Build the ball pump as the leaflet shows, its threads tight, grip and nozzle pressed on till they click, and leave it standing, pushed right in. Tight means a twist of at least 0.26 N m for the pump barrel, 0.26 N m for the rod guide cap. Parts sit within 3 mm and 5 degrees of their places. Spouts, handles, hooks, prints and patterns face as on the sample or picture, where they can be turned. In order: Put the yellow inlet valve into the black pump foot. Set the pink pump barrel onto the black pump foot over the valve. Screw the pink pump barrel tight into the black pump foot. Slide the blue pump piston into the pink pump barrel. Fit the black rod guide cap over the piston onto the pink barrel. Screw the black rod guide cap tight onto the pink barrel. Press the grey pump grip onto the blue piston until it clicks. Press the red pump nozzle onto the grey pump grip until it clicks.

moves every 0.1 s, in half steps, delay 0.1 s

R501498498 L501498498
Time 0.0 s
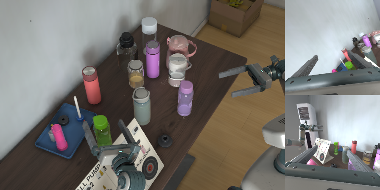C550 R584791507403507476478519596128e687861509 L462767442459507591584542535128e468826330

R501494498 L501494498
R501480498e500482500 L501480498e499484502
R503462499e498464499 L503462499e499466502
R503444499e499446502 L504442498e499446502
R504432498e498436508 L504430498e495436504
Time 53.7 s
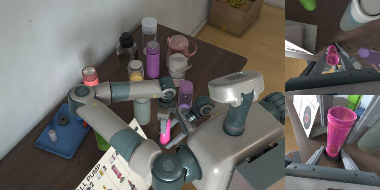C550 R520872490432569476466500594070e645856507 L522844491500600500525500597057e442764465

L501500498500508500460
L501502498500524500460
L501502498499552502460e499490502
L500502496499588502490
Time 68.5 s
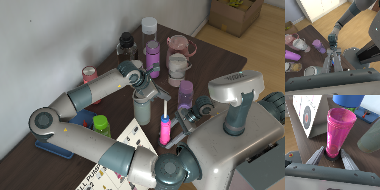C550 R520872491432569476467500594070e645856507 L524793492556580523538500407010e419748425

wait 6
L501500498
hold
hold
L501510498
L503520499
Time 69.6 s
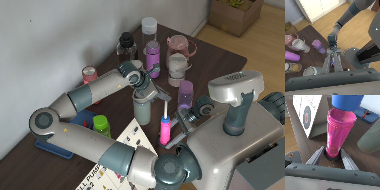C550 R520872491432569476467500594070e645856507 L524793492556580523538500407010e419748425

L502532501
L503540499
L501556498
L501576498
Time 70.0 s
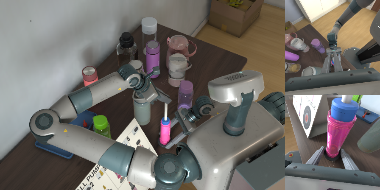C550 R520872491432569476467500594070e645856507 L524798492556579523538500407010e419751426

L501600498499500502500e494552504
L498616499
L501624498
L499624497
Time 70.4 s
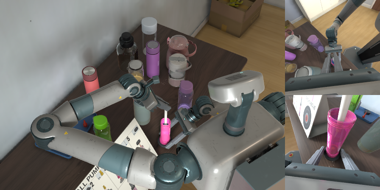C550 R520872491432569476466500594070e645856507 L524814492557579523537500407010e418761426

L501608498
L501586498
L501556498
L501532498
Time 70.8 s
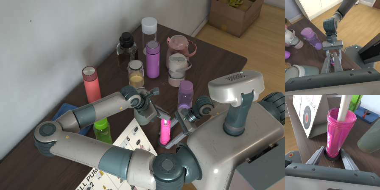C550 R520872491432569476466500594070e645856507 L524827492557579523537500407010e418770426

hold
hold
hold
L501498498500500500500
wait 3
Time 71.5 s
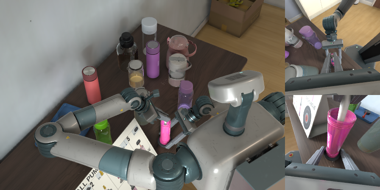C550 R520872491432569476466500594070e645856507 L524829492557579523537500407010e418771426

L503498499500500500518
hold
hold
hold
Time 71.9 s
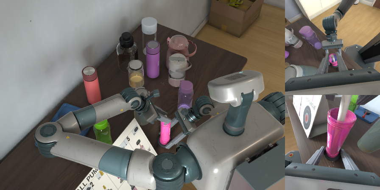C550 R520872491432569476466500594070e645856507 L524829492557579523537500407028e418771426

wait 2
L499478497499498502500
L494458498499496504500
L473434505496488505500
L446430514493478506500
L407448525492468510500
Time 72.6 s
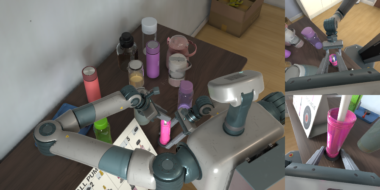C550 R520872491432569476466500594070e645856507 L522822492554580524541500409028e417765425

L379474532489460513500e484462445
L360496537488456515500e485470443
L351506538486454514500e490476452
L349510539486454514500e491480456
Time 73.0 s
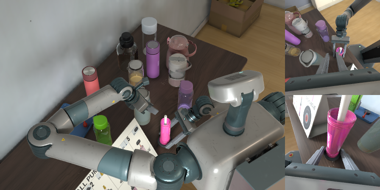C550 R520872491432569476466500594070e645856507 L503818498543585530559498419028e415759416

L347514537486452516500
L347518537486452516500
L350524536484452515500
L353530535484452513500
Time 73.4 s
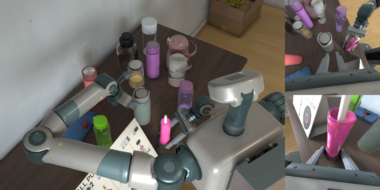C550 R520872491432569476467500594070e645856507 L479820504529590532578497438028e414757411

L353536533483452511500
L356544532483452511500
L358550532482452508500e504506523
L362556532482454508500
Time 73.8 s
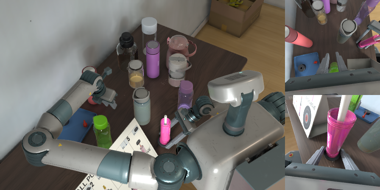C550 R520872491432569476467500594070e645856507 L455826509516595528592496460028e414758411

L365562531480454508540
L368568528481454506540
L371572526481454506530
L373574525482452504500
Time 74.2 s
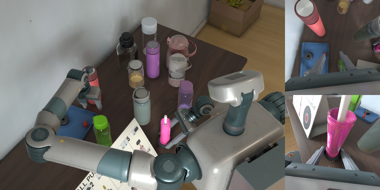C550 R520872491432569476467500594070e645856507 L434836514507598521599496485068e415761418

L373576525482452504500
L375576526482454504500
L377576527482454504500
L386572526482456504500
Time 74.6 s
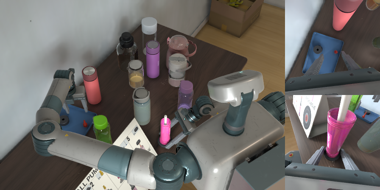C550 R520872491432569476467500594070e645856507 L413849519502599511599496511076e419767429

L397568524483460504500
L426560515486468503500
L454552508490476503500
L480536503495484502500
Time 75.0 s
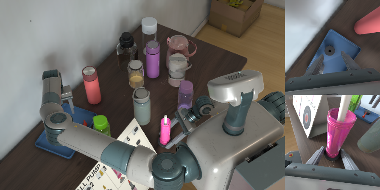C550 R520872491432569476467500594070e645856507 L397859522501600502595499532076e426774443

L495520502
hold
hold
hold
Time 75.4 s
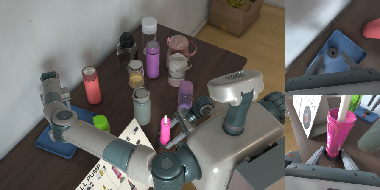C550 R520872491432569476467500594070e645856507 L395863522500600500593500538076e427776445

hold
hold
L503516499
L504534500
L504548500
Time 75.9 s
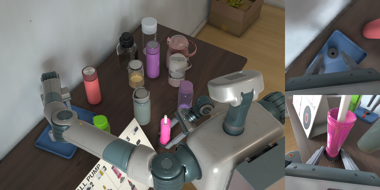C550 R520872491432569476467500594070e645856507 L396865523500600500593500537076e428777446

L504548500
L503534499500500500500
hold
hold
